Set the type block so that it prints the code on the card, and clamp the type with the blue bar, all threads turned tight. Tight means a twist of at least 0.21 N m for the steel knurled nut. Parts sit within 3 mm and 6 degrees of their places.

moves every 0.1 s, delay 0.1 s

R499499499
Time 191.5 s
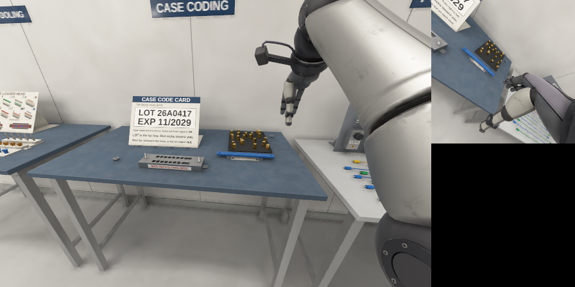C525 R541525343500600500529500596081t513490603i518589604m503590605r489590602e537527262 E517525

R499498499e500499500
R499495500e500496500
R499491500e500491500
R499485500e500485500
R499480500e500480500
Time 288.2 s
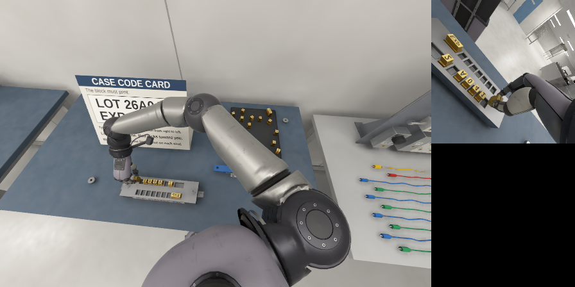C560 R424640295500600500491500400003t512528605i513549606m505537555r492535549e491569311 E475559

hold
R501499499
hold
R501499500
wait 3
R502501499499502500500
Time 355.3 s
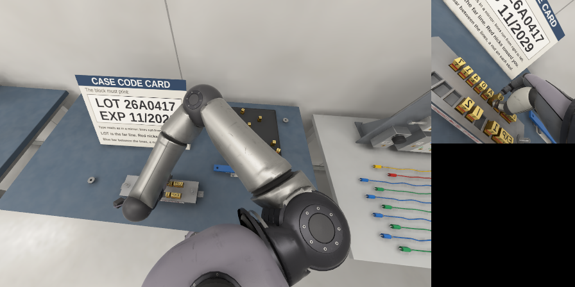C560 R450645293501600508512492599002t513530604i513551605m506537555r491535549e491563311 E475559

hold
R500504501
hold
hold
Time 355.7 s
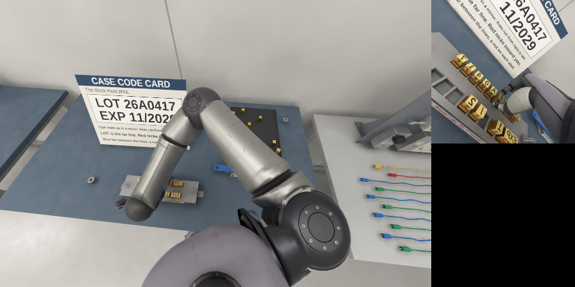C560 R450647293501600508512492599002t513529604i513551605m506537555r491535549e491564310 E475559

Rt500505499i500496499
Rt500502500i500499500
Rt500499500i500501500
Rt500498500i500502500
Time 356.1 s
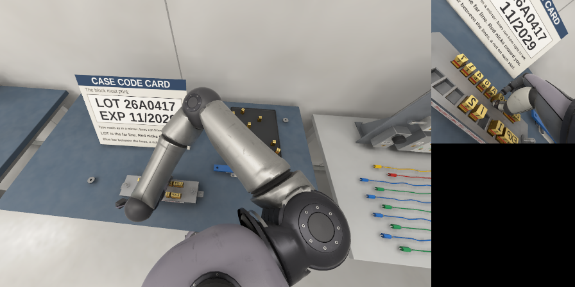C560 R450647293501600508512492599003t512529605i513551605m506537555r491535549e491564310 E475559

Rt500497500i500503500
Rt500497500i500504500
R500499499i500502500
hold
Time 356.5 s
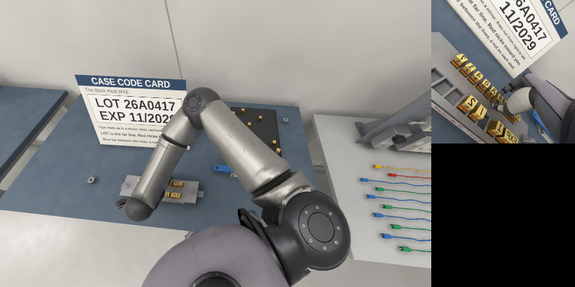C560 R450647293501600508512492599008t512526605i513555605m506537555r491535549e491564310 E475559

Rt500498500m500500501r500500501
Rm500500502r500499503
Rr500499504
Rr500499504
R500497500m500500502r500500503
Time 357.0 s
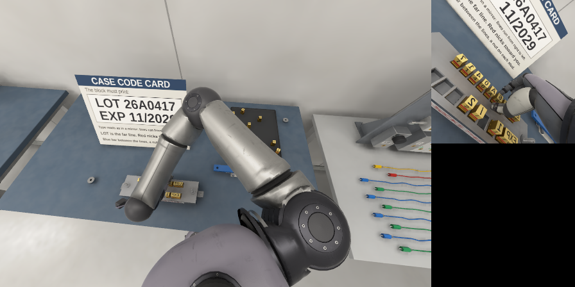C560 R450647293501600508512492599010t512523605i513555605m506537557r491534553e491564310 E475559

R500490500
R501483502
R508482514m499500502r501500501
R517486528i499501500
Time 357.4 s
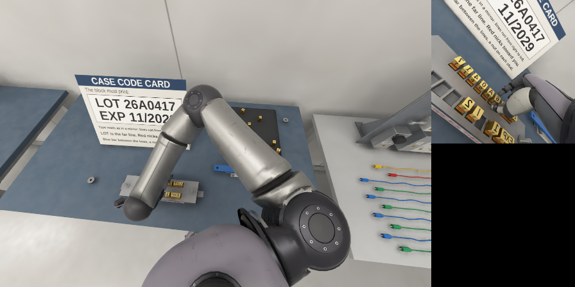C560 R450643294501600508512492599010t512523605i513555605m506537558r491534555e493561311 E475559

R527490541500501500500r500500501e540484520
R535492548499502500500m500500502e550483521
R541492549499503500500e556484519
R545493547499504500500m500500502e557485514
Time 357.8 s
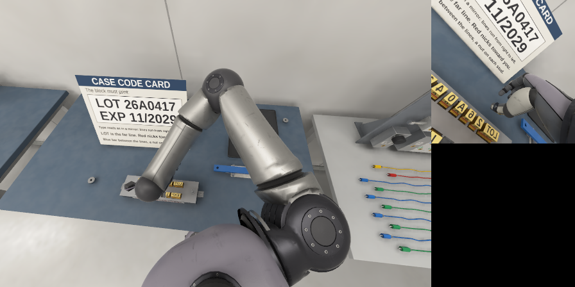C560 R460640309501600508514492599010t512523605i512556605m505536561r491534556e509555318 E475559

R549493543499505500500e558486509
R552494539499506500500i500499500e560488505
R555495536499506500500e561490500
R556496533499507500500e562493496
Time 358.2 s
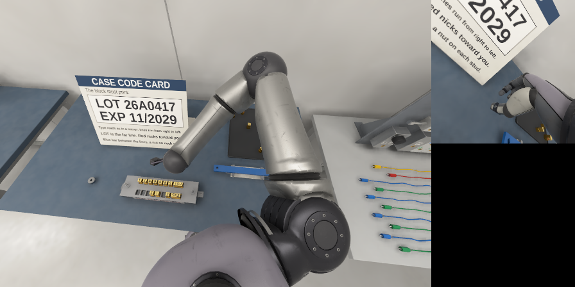C560 R478638324501600506520494598010t512523605i512556605m505536562r491534556e531550321 E475559

R558497529499507500500e564496492
R560498525499507500500e565499487
R562499521499507499500e565501481
R563500518499507499500
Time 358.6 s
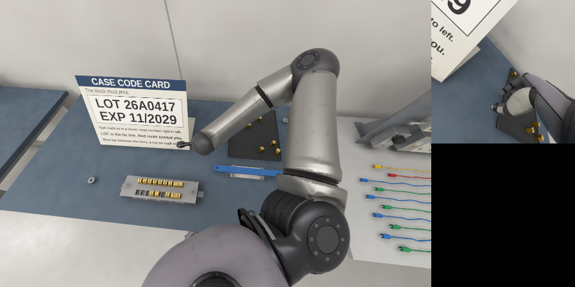C560 R499638335501600504528496596010t512523605i512556605m505536562r491534556e554549317 E475559

R564501514498507500500
R562501510498507500500
R552502505499506500500
R540502501
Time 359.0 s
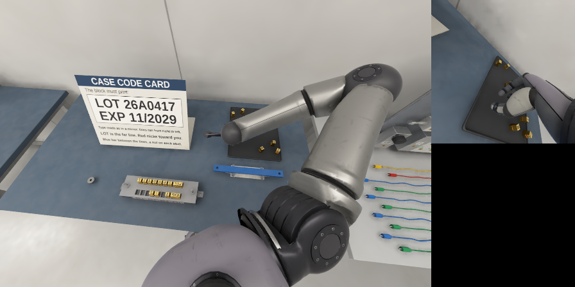C560 R521637340501600502536498593010t512523605i512556605m505536562r491534556e577553304 E475559

R531502499500503499500
R529501499500503499500
R528503498499502500500e519504476
R532504496499502501500e501467486
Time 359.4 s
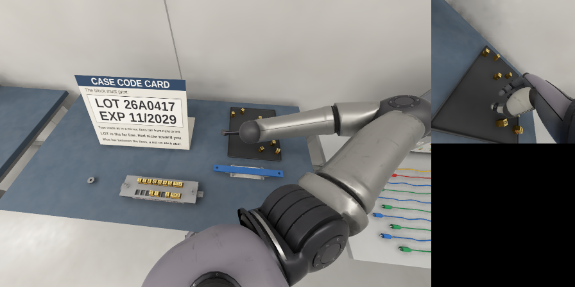C560 R534638340501600502540498592010t512523605i512556605m505536562r491534556e588561293 E475559

R537503496500503500500e488442493
R544503493500504499500e484441491
R551504489499504499500e480445491
R554504485499504500500e479452491
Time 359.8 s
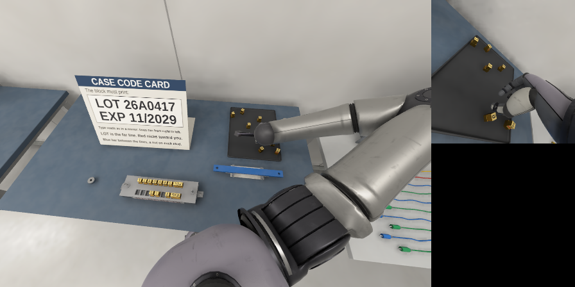C560 R547640338500600501542499591010t512523605i512556605m505536562r491534556e584541291 E475559

R551504483e481463493
R541506483e486478496
R528508486e493492500
R517510491
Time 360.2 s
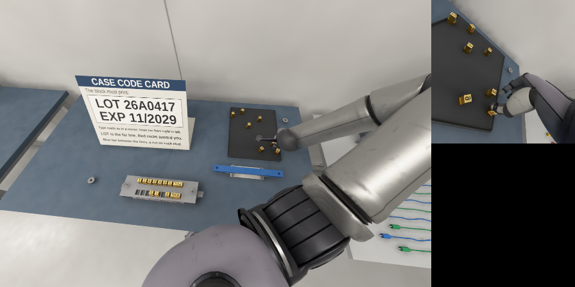C560 R564642333500600501545499590010t512523605i512556605m505536562r491534556e578532289 E475559

R508510495
R502507498
R500504499
hold
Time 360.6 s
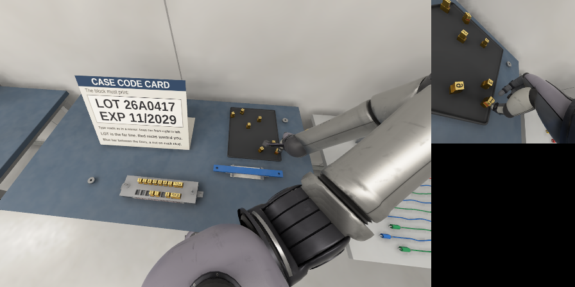C560 R567646331500600500545500589010t512523605i512556605m505536562r491534556e579534289 E475559

hold
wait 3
R498499500
hold
R498499500
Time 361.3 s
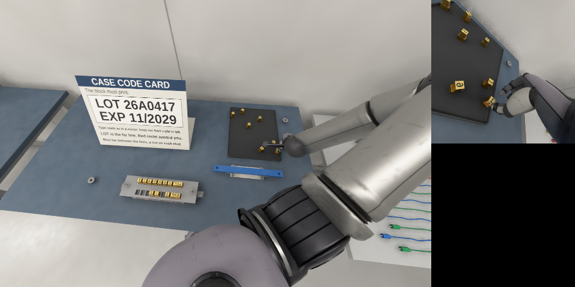C560 R567646331500600500545499589010t512523605i512556605m505536562r491534556e580534290 E475559

hold
hold
R498504499
R497508499499501500500
R497511499e508514502
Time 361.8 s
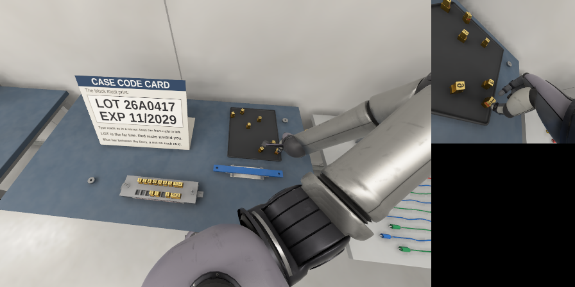C560 R566647331500600500545500589010t512523605i512556605m505536562r491534556e580535290 E475559

R498510500e509515500
R499508500e510514498
R499506500t500506500i500496500e509511497
R499504500i500495500
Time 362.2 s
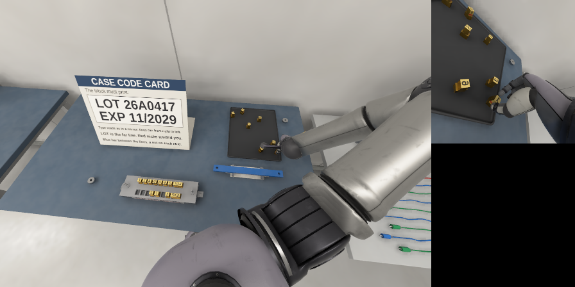C560 R566650331500600499545500589010t512523605i512556605m505536562r491534556e583540290 E475559

R499503500t501507500i501495500
Rt501506500i501494500
R499501500t500502499i500497500
Rt500506498i500495498r500500499
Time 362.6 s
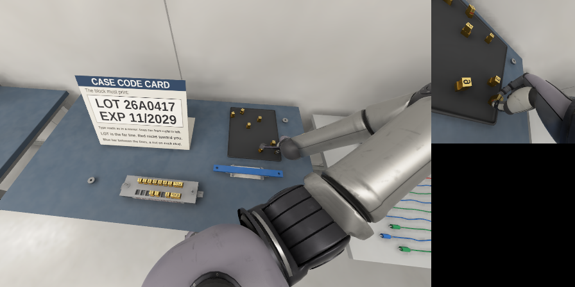C560 R566651331500600500545500589003t513528606i513551606m505537562r491534556e584541290 E475559

R499499500t501509497i501494497m500500497r500500497
R499491500t501510497i501493498
R498484500e490482498
R490479503m500500497r500500498e481476505
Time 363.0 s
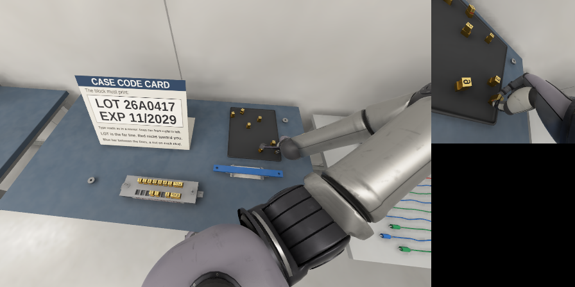C560 R566650331500600500545500589002t513530605i513551606m505537560r491534553e583539289 E475559

R478479507r500500498e477478510
R462481512500499500500e478487515
R450485514500498500500i501492497m500500497r500500498e482497518
R441487512500497500500e483503521
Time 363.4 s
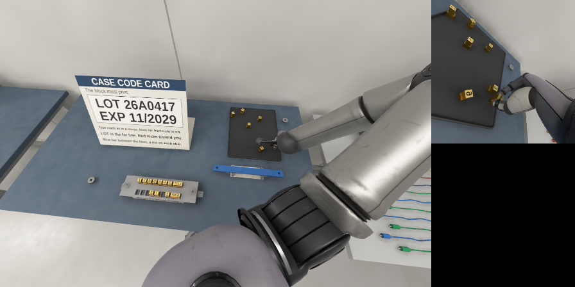C560 R555642335500600500545500589002t513530605i513551606m505537557r491534551e575533294 E475559

R437488509500496500500e481506524
R436489504500496500500r500501499e479508525
R435490500500495500500e478510525
R435490497500494500500
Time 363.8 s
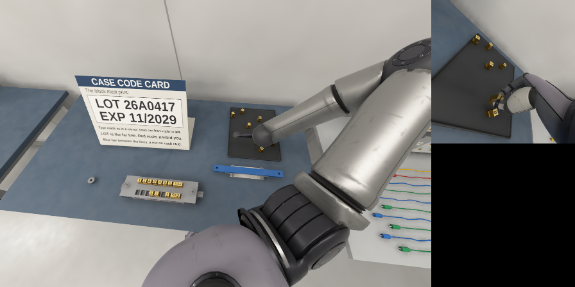C560 R536639337501600500541500591002t513530605i513551605m505537555r491534549e568536303 E475559

R435491493500494501500
R435492489500493501500
R436493485500493501500
R437494481500493501500
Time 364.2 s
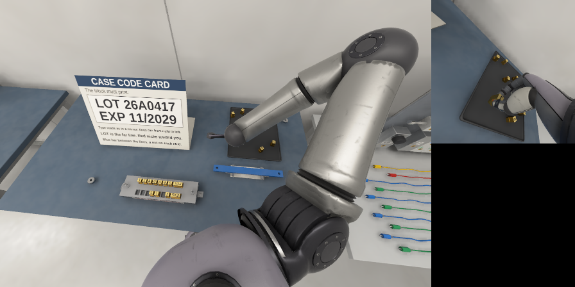C560 R513636335501600500534500594002t513530605i513551605m505537555r491535549e552536311 E475559

R438494478500493501500
R439495474500492501500
R441496471500492500500
R443497468500493500500
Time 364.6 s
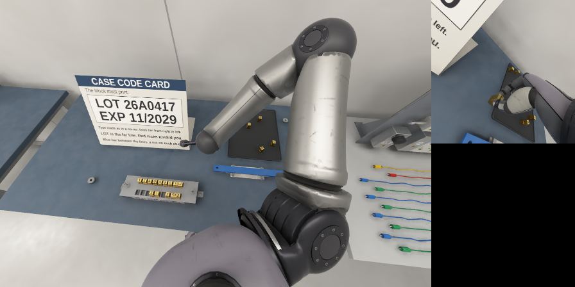C560 R492635327501600500526500597002t513530605i513551605m505537555r491535549e533536315 E475559

R445497465500493500500e448506499
R447498461500494501500e450508496
R449499459500494501500e450509493
R452500456500494501500e450509488
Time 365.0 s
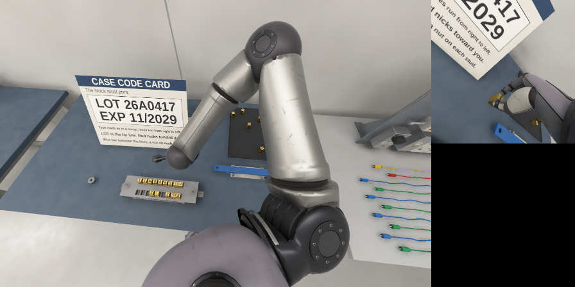C560 R470634313501600500517500599002t513530605i513551605m505537555r491535549e514538313 E475559

R455500453500495500500e451510485
R459501451499496500500
R463501451499497500500
R470502454500497500500
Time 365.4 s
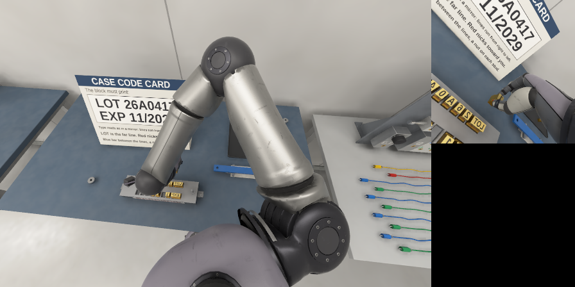C560 R457634298501600500512500599002t513530605i513551605m505537555r491535549e497541307 E475559

R477503459
R485506469e476512487
R491508480
R496509490
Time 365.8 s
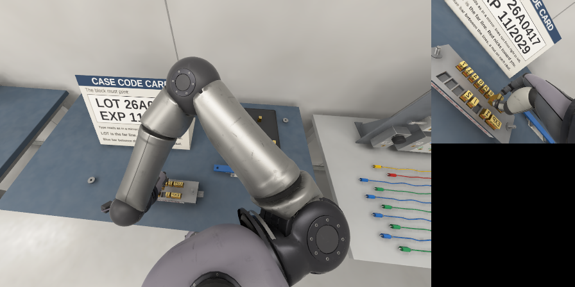C560 R449636285501600500510499599002t513530605i513551605m505537555r491535549e487545302 E475559

R498508497
R500507499e498507502
R500505499e500508504
Re501507504
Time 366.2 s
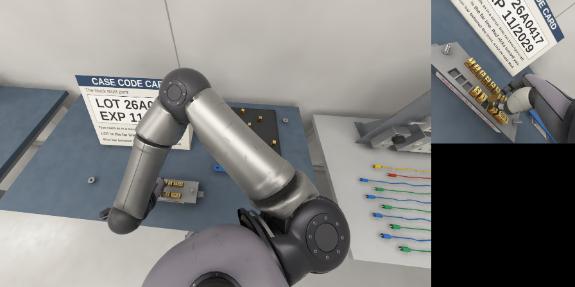C560 R448639283501600500510500600002t513530605i513551605m505537555r491535549e485548302 E475559

R500501500
hold
hold
hold
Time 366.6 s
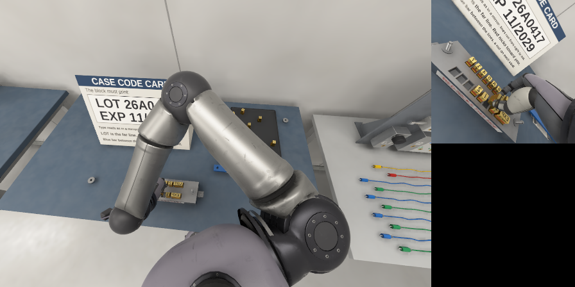C560 R448639283501600500510500599002t513530605i513551605m505537555r491535549e485549302 E475559

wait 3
R502503498502500500500e498506501
R502507497503501501500e495511500
R502509497e495514500
R501509499e498515503
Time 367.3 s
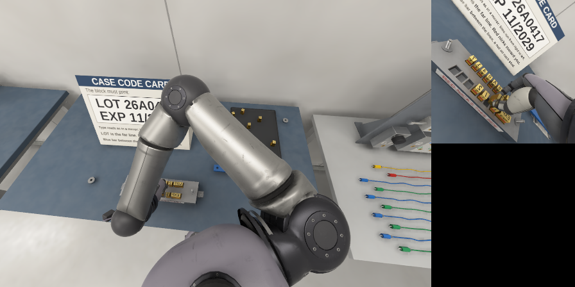C560 R449642283500600503511497599002t513530605i513551605m505537555r491535549e484552302 E475559

R501508500e500514504
R500507500e501515505
R500507500e502515506
R500508499e502516506
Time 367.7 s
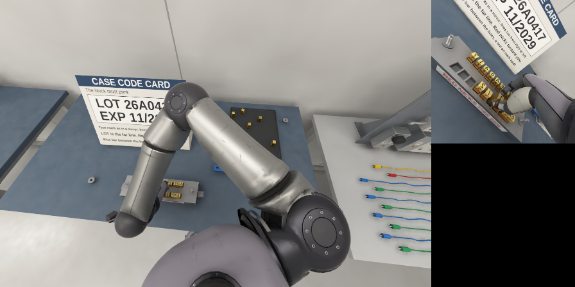C560 R449644283500600503511497599002t513530605i513551605m505537555r491535549e485557304 E475559

R500509499e500515503
R500509499e500514502
Rt500507498e500510501
hold
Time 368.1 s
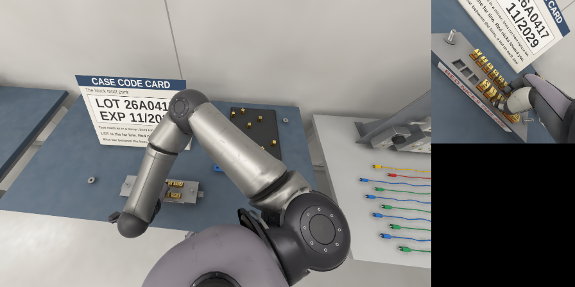C560 R449647283500600503511497599002t512530605i513551605m505537555r491535549e485562305 E475559

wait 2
Rt500504499i500496499
Rt501500500i500499500
Rt500498500i500501500
Rt500497500i500503500
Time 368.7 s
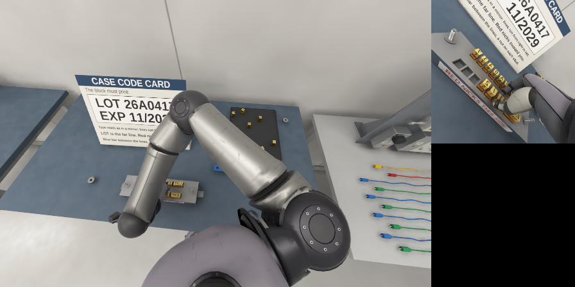C560 R449647283500600503511497599003t513528605i513552606m505537555r491535549e485562306 E475559

Rt500496500i500504500
Rt500495500i500505500m500500502r500500502
Ri500502500m500500504r500499504
Rr500499504
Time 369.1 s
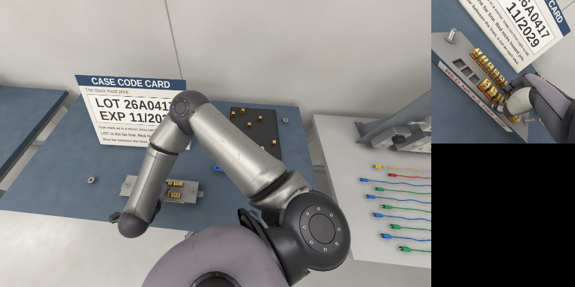C560 R449647283500600503511497599010t512524605i513556606m505537557r491535551e485562306 E475559

Rm500501503r500499504
Rm500501503
R500499500m500500502
Rm500500502r500500501
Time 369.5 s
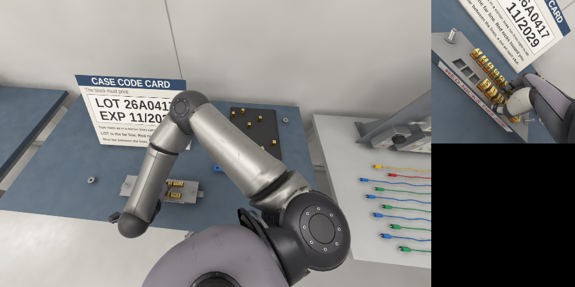C560 R449647283500600503511497599011t512523605i513556606m505537560r491534555e485562305 E475559

R500494500
R500485500m500500501
R505480506500498499500
R515480517500495499500m500499501
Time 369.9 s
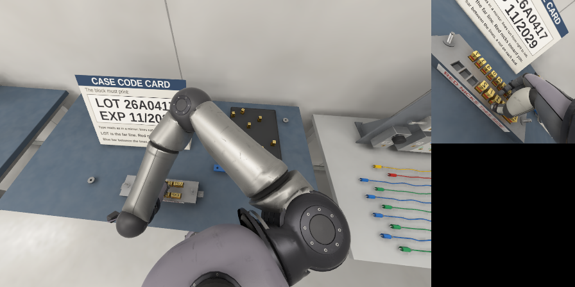C560 R450642284500600503509497600011t512523605i513556606m505537561r491534555e487559306 E475559

R525484531500491500500e537478522
R534489543500488500500m500500501e550477526
R539492548500486500500e559476525
R541494550500486500500e566476521
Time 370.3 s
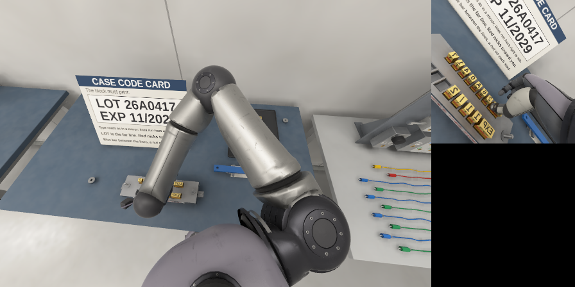C560 R460639297500600503497497600011t512523605i513556606m505537562r491534555e502551314 E475559

R541495550500485500500e571478515
R541496551499485500500
R541497551499485500500
R541498550500485500500
